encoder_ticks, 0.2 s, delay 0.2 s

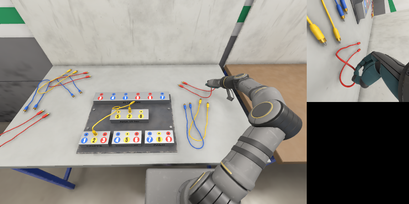R joints 50 54 34 71 27 36 -132, 636 -194 60, 54 -25 -81, 42 91 0, 0, tips 14 32 91, 16 43 92, 5 38 53. Torso joints 523. Base. Head 0 50. Camera 17 158 651, 64 0 -77, 0 -100 0
2617,2668,2436,2859,2358,2456,549,0,14,32,91,16,43,92,5,38,53,523,0,0,2048,2049,2617

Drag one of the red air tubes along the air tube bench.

2701,2782,2433,2772,2338,2531,442,0,15,38,88,17,37,88,5,38,54,523,0,0,2048,2048,2617
